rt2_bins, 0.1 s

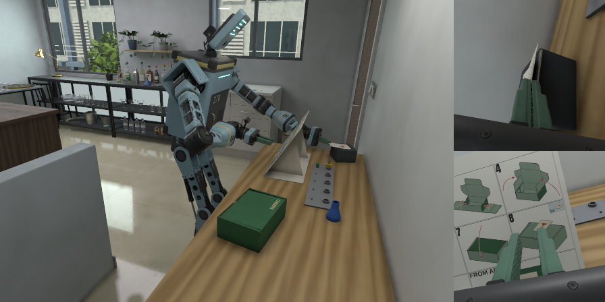R 429 -167 162, 98 -2 -18, -3 -100 -3, 21. L 704 176 89, 86 -51 -11, -16 -5 -99, 0. Base. Camera 686 -1495 614, -32 88 -35, 94 35 2

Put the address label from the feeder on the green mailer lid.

0 128 128 128 128 128 128 206 128 129 138 128 128 128 255 128 128 128
